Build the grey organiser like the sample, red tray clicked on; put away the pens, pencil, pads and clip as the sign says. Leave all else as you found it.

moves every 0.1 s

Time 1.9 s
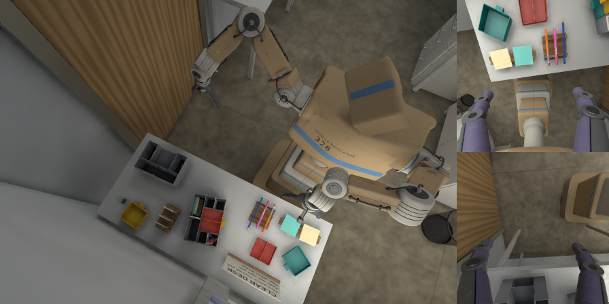C572 R473780408500600500584500446126t500426646i500574647e519682428 L572765281500600500416500555126t500575646i500426647e626686274

R502498500t500501500i500499500 L502499500
Rt500512500i500488500 L505496495500497500500
L511491486501491501500e510492495
Rt500510499i500490499 L519484474502484501500e522485489
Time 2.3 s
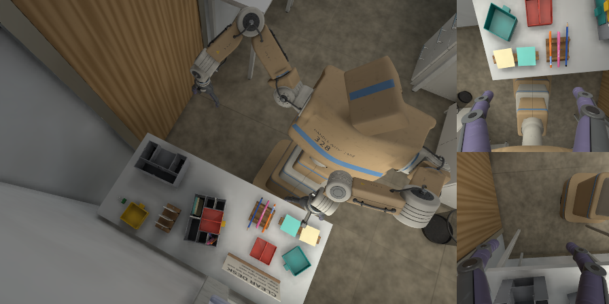C572 R473780408500600500584500446109t500437646i500562647e519682428 L574763277499600501412499547126t500575646i500426647e629685273

Rt500507499i500490499 L526478464503478501500e529483486
Rt500506500i500489500 L533475459504473501500e536483483
Rt500505500i500488500 L538475460505471501500e541486482
R501499501t500506500i500488500 L543475462507469501500e546488482
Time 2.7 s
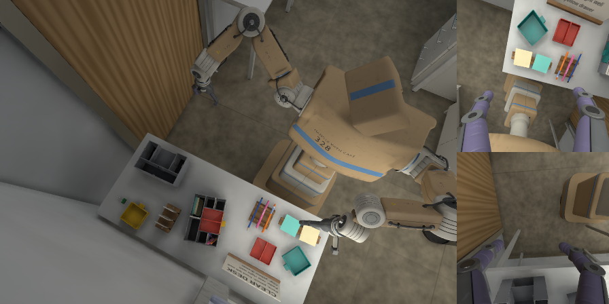C572 R473780408500600500584500446088t500445646i500549647e519682428 L588752260496600507401495509126t500575646i500426647e645678265

Rt500507500i500488500 L547476466509468502500e548493481
Rt500508500i500488500 L549478470510467502500e551495484
Rt500508500i500488500 L550481475511468501500e551498488
Rt500508500i500488500 L544486482511473501500e543502491
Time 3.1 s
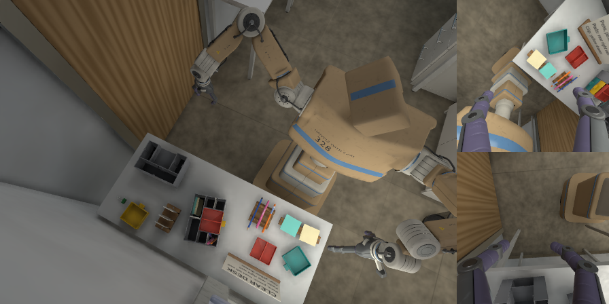C572 R473780408500600500584500446067t500453646i500537647e519682428 L606745249488598517406494466126t500575646i500426647e668675258

Rt500508500i500488500 L533491489509481501500
Rt500509500i500488500 L520494495505488500500
Rt500512500i500488500
Rt500512500i500490500
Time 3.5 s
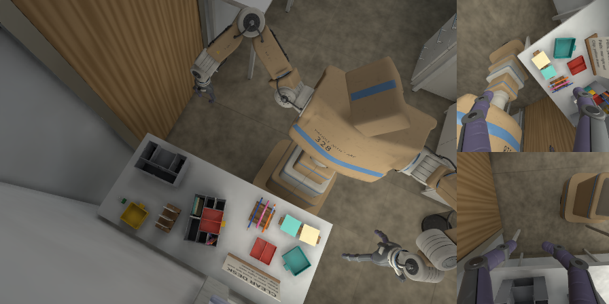C572 R473780408500600500584500446037t500467646i500521647e518682428 L615742246483596522415497448126t500575646i500426647e678677256

Rt500512500i500495500
Rt500512500i500496500 L502499500
Rt500506500i500498500
Rt500511496i500480492
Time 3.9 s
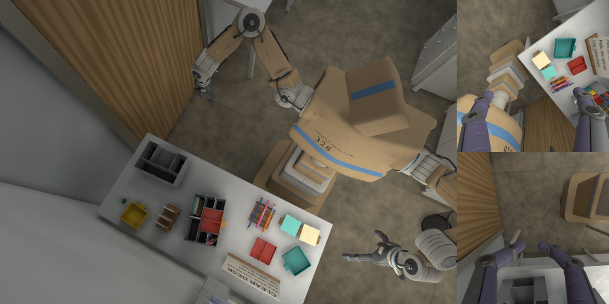C572 R473780408500600500584500446019t500480646i500515647e519682428 L615742246483596522415497448126t500575646i500426647e678677256

R503497500t500505500i500499500
R503496501t500511496i500486493
Rt500499502i500509503
hold
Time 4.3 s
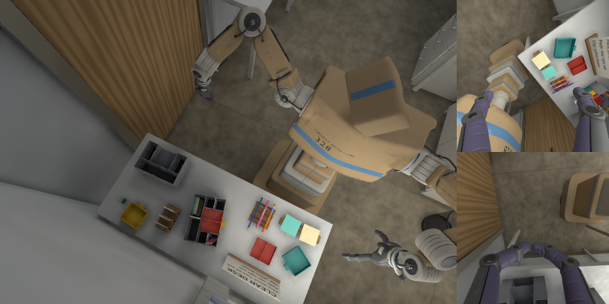C572 R473779408500600500584500446005t500487645i500508644e519682428 L615742246483596522415497448126t500575646i500426647e678677256

hold
R501498500 L502498501
R502492500e498496502 L502492501e498500494
R502483500e498490505 L502484500e496497489
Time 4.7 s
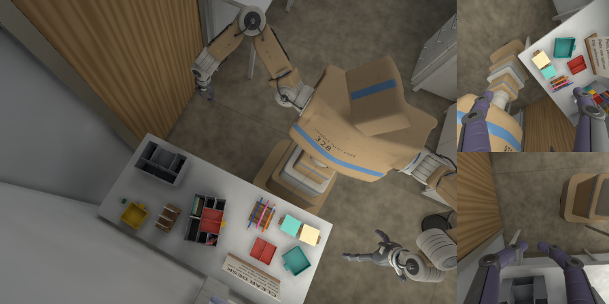C572 R473777408500600500584500445014t500484646i500515646e519681428 L615740247483596522415497448126t500575646i500426647e678677255

R501477500e498485505 L502478500e495491490
R501478500e498484504 L502479500e496486494
R502483500e497488503 L501484501e497486498
R502491501e498495502 L501491501
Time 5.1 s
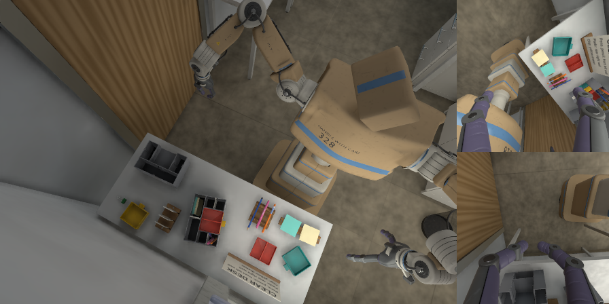C572 R473769408500600500584500446015t500484646i500515646e519675430 L615732246483596522415497448126t500575646i500426647e677672252

hold
hold
L502499500
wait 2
R501498500
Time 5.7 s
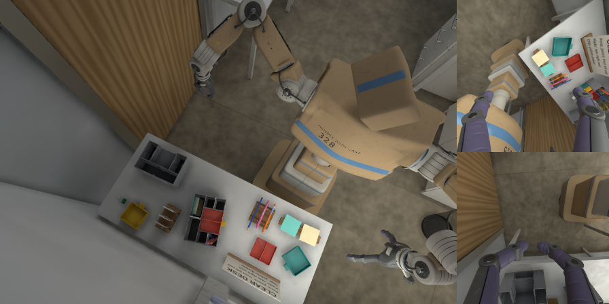C572 R473769408500600500584500446015t500484646i500515646e519675430 L615732246483596522415497448126t500575646i500426647e677671252

R501499499498499500500
R502502498497498500500e499507506
R503504497495497499500e499512510
R504505494493496499500e500515512
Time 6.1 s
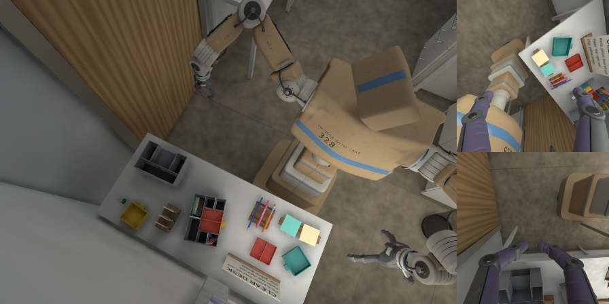C572 R474770407501600496585497448015t500484646i500515646e519677433 L615732246483596522415497448126t500575646i500426647e677671252

R504506491491495499500e500517513
R504508488490493499500e499521514
R504509485488491499500e498525514
R504510481487489500500e497529514
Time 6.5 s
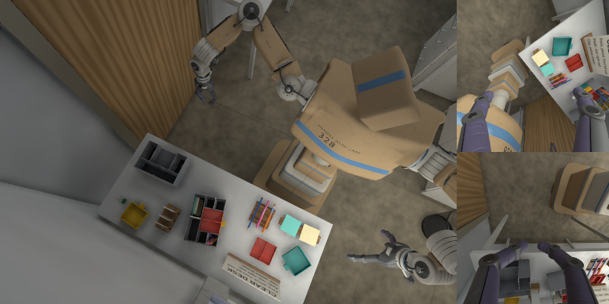C572 R475775400504598479591487460015t500484646i500515646e519686439 L615732246483596522415497448126t500575646i500426647e677671252

R504510476486488500500e495532512
R504509470485486501500e493533509
R503507465484484502500e490535505
R504505460483482502500e487535500
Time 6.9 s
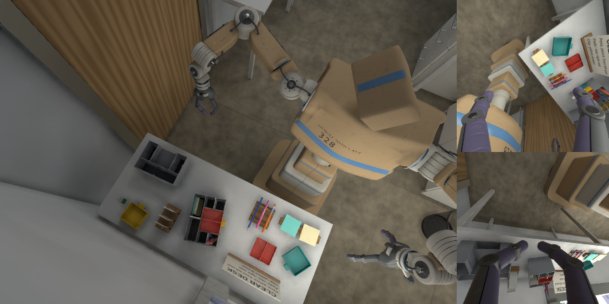C572 R476779386510591459597482485015t500484646i500515646e516700443 L615732246483596522415497448126t500575646i500426647e677671252

R506505454484481502500e482536492
R508504448485480501500e476536486
R512503442488479499500e469529475
R516502438492478498500e463523463
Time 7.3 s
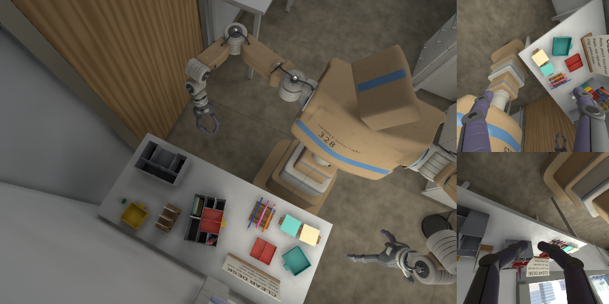C572 R480781363525581447597481518015t500484646i500515646e506714437 L615732246483596522415497448126t500575646i500426647e677671252

R519500438497478498500e463513452
R518494444501478500500
R515490453506479502500e470487443
R510486464509483505500e478476445 L502499501
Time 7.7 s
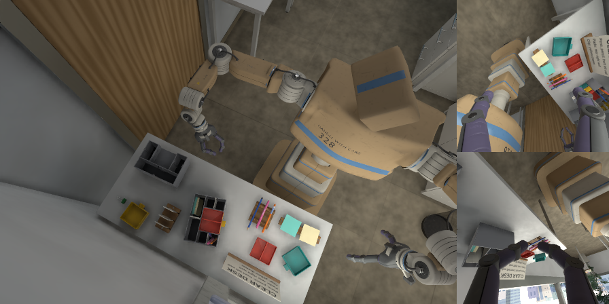C572 R487780343539582459588480544015t500484646i500515646e492715415 L615732246483596522415497448126t500575646i500426647e677671252

R502480472512485510500e485464445
R495477482513489512500e493461451
R489473489513492514500e500459457
R486470494512494515500e506458463
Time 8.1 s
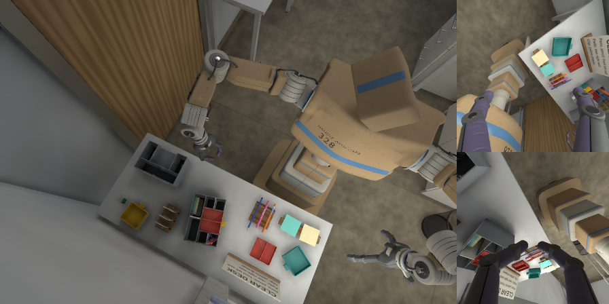C572 R484770334528594483582486556015t500484646i500515646e488700396 L615732246483596522415497448126t500575646i500426647e677671252

R483468498511497516500e510459469
R483468501509499515500e512464475
R485469502508500514500e514468480
R488474504507501511500e513474484
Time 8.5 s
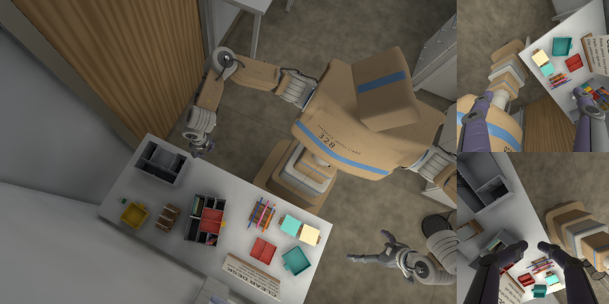C572 R476758335508600496583496556015t500484646i500515646e493684386 L615732246483596522415497448126t500575646i500426647e677671252

R490478503505502509500e511480487
R494484503503501506500e508487491
R497490502502500504500
hold
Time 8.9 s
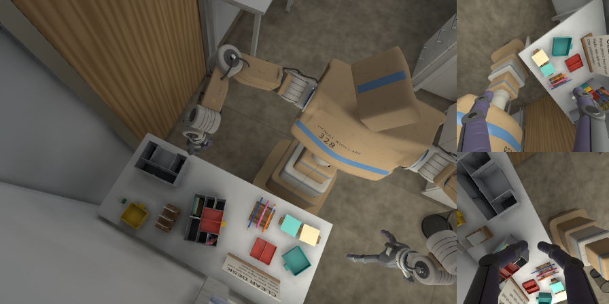C572 R472752336500600500584500555015t500484646i500515646e497678383 L615732246483596522415497448126t500575646i500426647e677671252

hold
R502499501
hold
B500498500
B502490502
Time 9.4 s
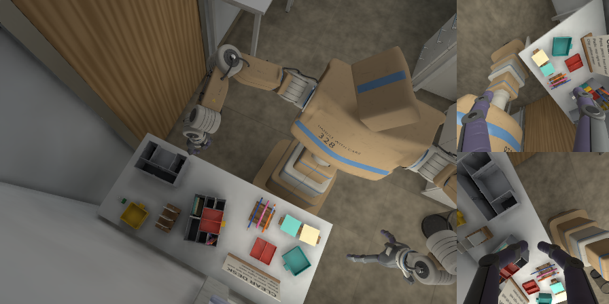C572 R472752336500600500584500555015t500484646i500515646e497678383 L614732246483596522415497448126t500575646i500426647e677671253

B505477504
B508463507
L495498504500500500500 B510451509
B512445510
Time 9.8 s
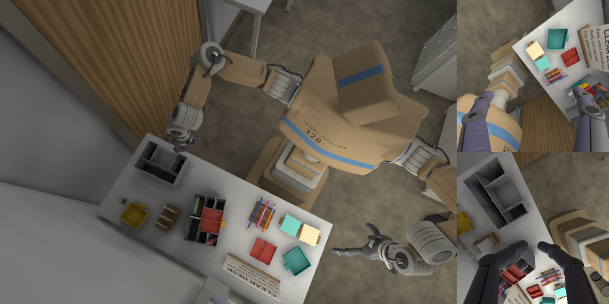C572 R456753339500600500582500557015t500484646i500515646e482678386 L600732253482596522416497446126t500575646i500426647e664671259

L501499502 B512442510
B512444509
B510452508
B508463507
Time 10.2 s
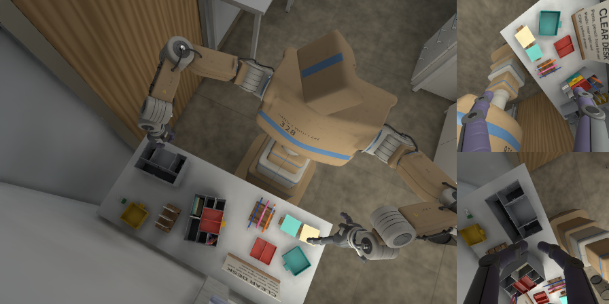C572 R435753343501600500581499559015t500484646i500515646e459678391 L581732260482596521417497444126t500575646i500426647e646671268

B505478504
B503489502
B504490501
B510479503
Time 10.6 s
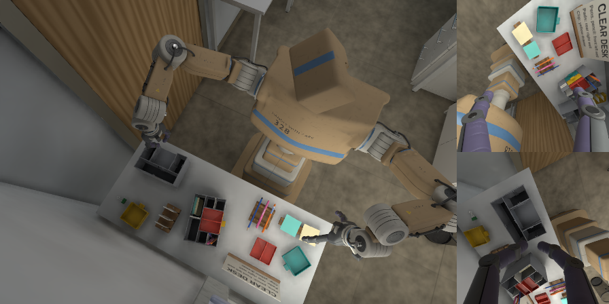C572 R431751342499600500580500560015t500484646i500515646e452677392 L578732261481596522418496443126t500575646i500426647e640671271

B517466506
B522456508
B525449509
B527447509
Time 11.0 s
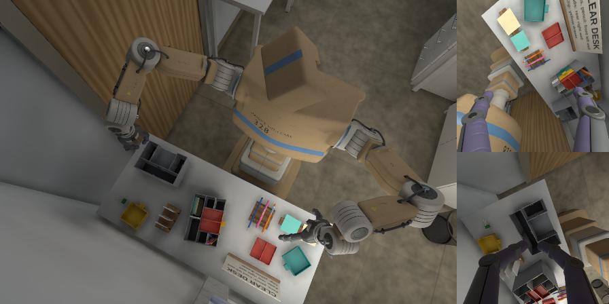C572 R411753341500600500579499561015t500484646i500515646e432678390 L559732263481596521419497442126t500575646i500426647e621671273

B526448509
B524452508
B521459507
B514471505
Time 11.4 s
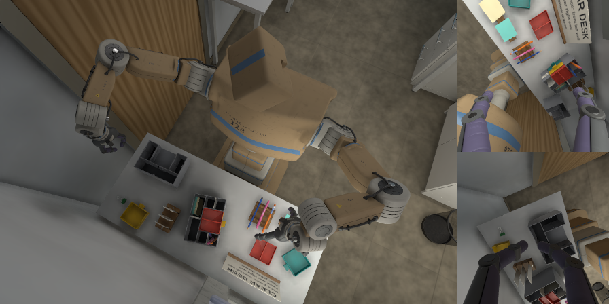C572 R388753338500600500578500563015t500484646i500515646e409678388 L539732264481596520420497440126t500575646i500426647e602671276

B508483503
hold
L504499501
hold
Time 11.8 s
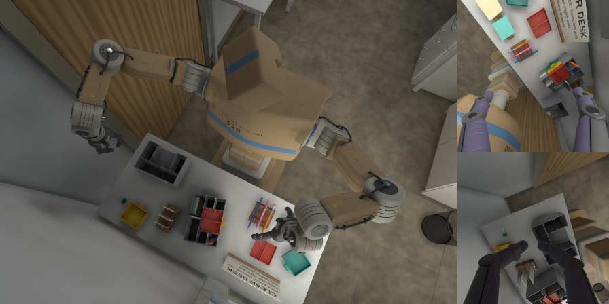C572 R385752337500600500577500563015t500484646i500515646e404677388 L536732263480596520421496439126t500575646i500426647e598671276

hold
hold
hold
hold
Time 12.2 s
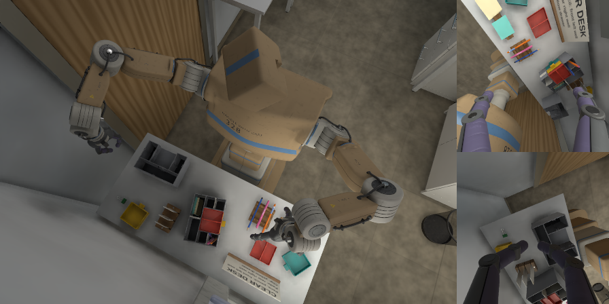C572 R384753337500600500577500563015t500484646i500515646e404678387 L535732263480596521421497439126t500575646i500426647e597671276

hold
hold
hold
R509503492500499501500
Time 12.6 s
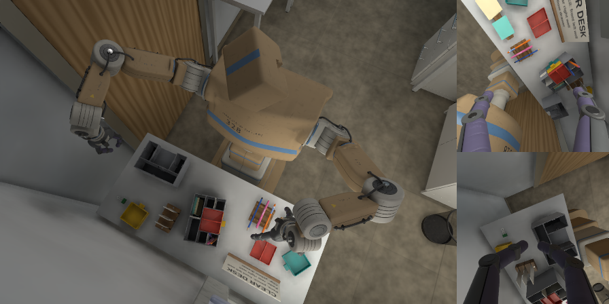C572 R385753337500600500577500563015t500484646i500515646e404678387 L535732264480596520421497439126t500575646i500426647e597671276

R517508482501497503500
R526513472501496504500
R533516464501495504500
R537517459500493503500
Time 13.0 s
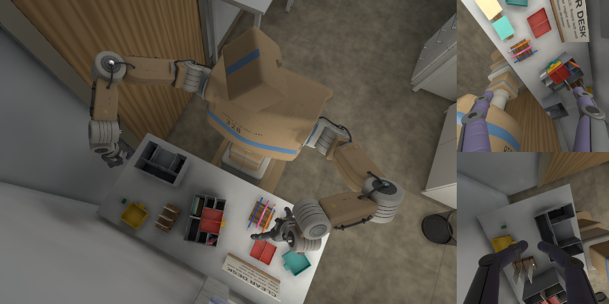C572 R396759324494600502573503569015t500484646i500515646e406678377 L535732263480596520421497439126t500575646i500426647e597671276

R539518457500492503500
R540518457500492502500
R540519456500491501500e525508453
R539520457499490499500e527511455
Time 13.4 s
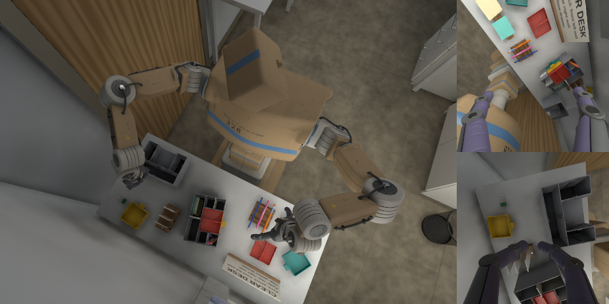C572 R410767307491600502565504576015t500484646i500515646e414681358 L536732263480596520421497439126t500575646i500426647e597671276

R538521457499490498500
R536522458499490497500
R535525460499489496500
R529528466499490495500
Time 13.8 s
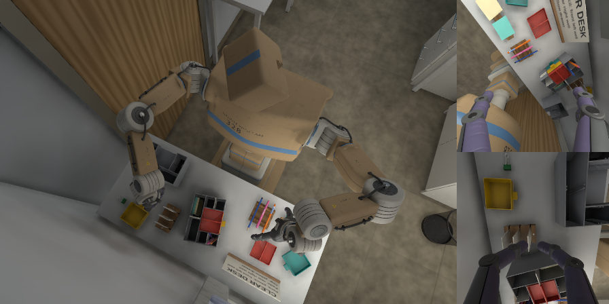C572 R426777289495600502552501585015t500484646i500515646e427689341 L536732263480596520421497439126t500575646i500426647e597671276

R523530473499491495500
R513527485
R504520496498498499500
R500511501
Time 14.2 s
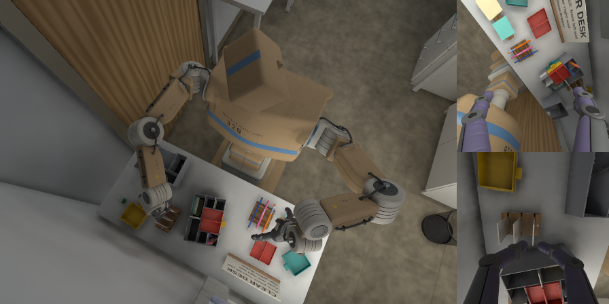C572 R433789281500600501545499589015t500484646i500515646e433698333 L536732263480596521421497439126t500575646i500426647e597671276

hold
hold
R500498501500500500500
hold
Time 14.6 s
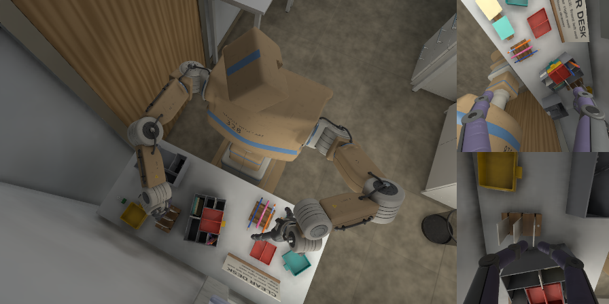C572 R433790280500600500545500589015t500484646i500515646e433699333 L536732263480596521421497439126t500575646i500426647e597671276

R500499502
hold
hold
R499499503
R498500504
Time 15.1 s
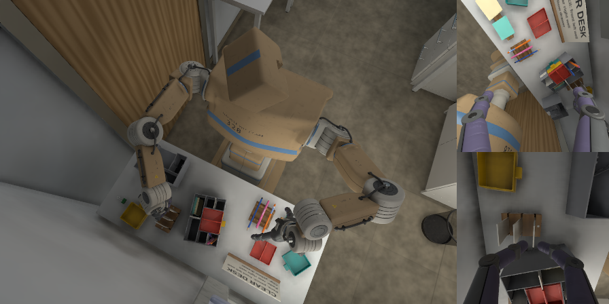C572 R433790281500600500545500589015t500484646i500515646e433699333 L536732263480596521421497439126t500575646i500426647e597671276

hold
hold
hold
R500507502502500499500e506516493
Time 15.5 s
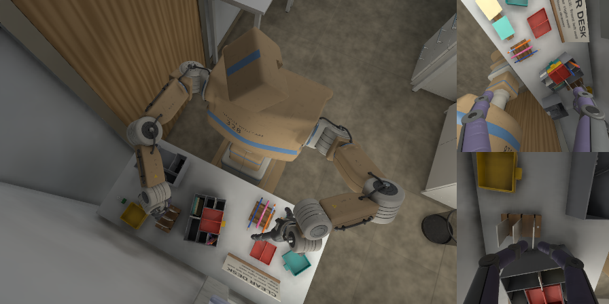C572 R433790281500600500545500589015t500484646i500515646e432699334 L536732263480596521421497439126t500575646i500426647e597671276

R500515502503500498500e510526490
R500521502
R500522503501500500500
R500514503
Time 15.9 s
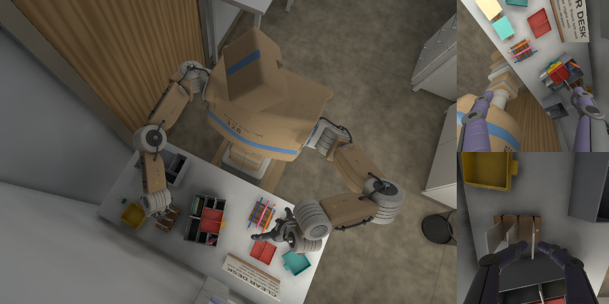C572 R433799281502600504545496589015t500484646i500515646e434708331 L536732263480596521421497439126t500575646i500426647e597671276

hold
hold
hold
Rt500505500i500496500
hold
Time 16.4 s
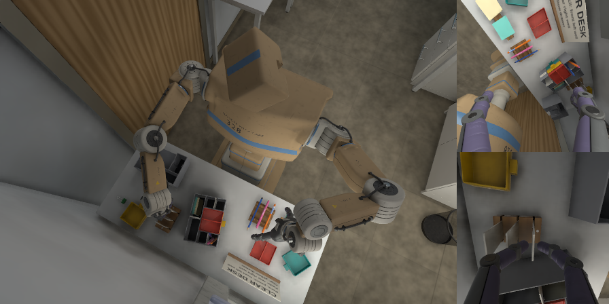C572 R433800281501600504545496589010t500487646i500514646e434709331 L536732263480596521421497439126t500575646i500426647e597671276

Rt500505500i500496500
Rt500505500i500495500
Rt500505500
Rt500505500i500495500
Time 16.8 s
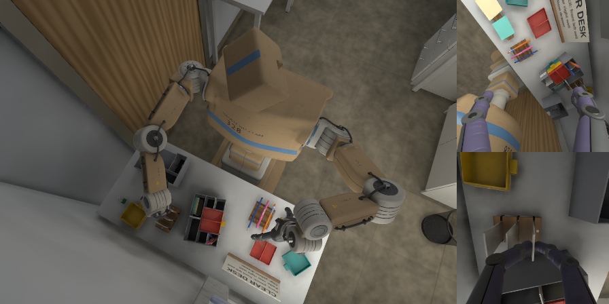C572 R433800281501600504545496589001t500492646i500510647e434709331 L536732263480596521421497439126t500575646i500426647e597671276

Rt500501499i500498499
Rt500515492i500477488
Rt500528481i500460470
Rt500536472i500452455
hold
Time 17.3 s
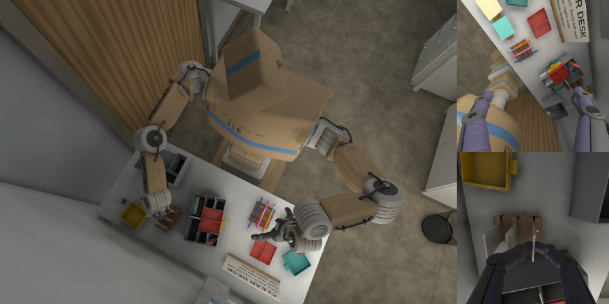C572 R433800281501600504545496589000t500495645i500507645e434709331 L536732263480596521421497439126t500575646i500426647e597671276

R501497502
R500487502i500452457
R500475503500499500500t500534474
R498465509500491499500
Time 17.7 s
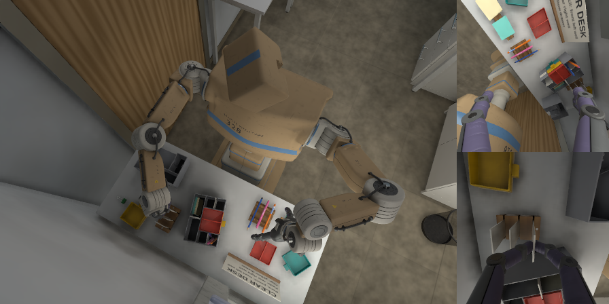C572 R432793281501600504543496590000t500495644i500507645e434705331 L536732263480596521421497439126t500575646i500426647e597671276

R495461516499482499500
R491464526499473499500
R488471533499467499500
R487474537499464499500
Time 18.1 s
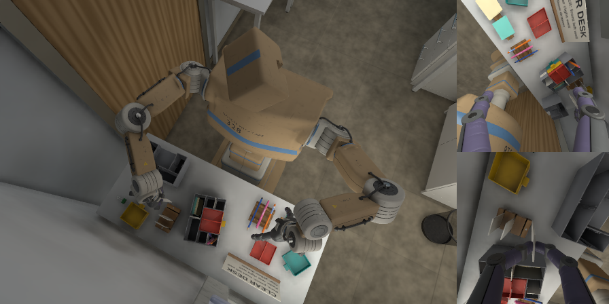C572 R428779292501600502503498600000t500495644i500507645e424692341 L536732263480596521421497439126t500575646i500426647e597671276

R486477540500463499500
R485480541500463500500
R484482542499463500500e477486537
R484485542500463500500
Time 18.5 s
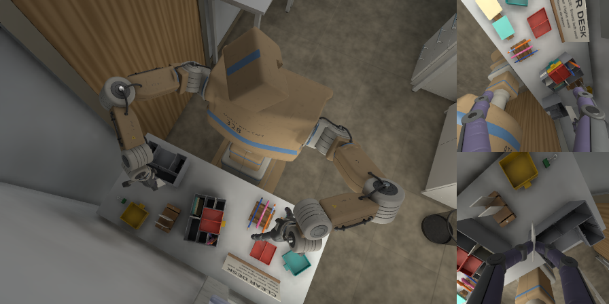C572 R422771309500600501451500587000t500495644i500507645e414682358 L536732263480596521421497439126t500575646i500426647e597671276

R485489542500463500500
R486494540500463500500
R488499536500465500500e483505531
R491507526500473500500
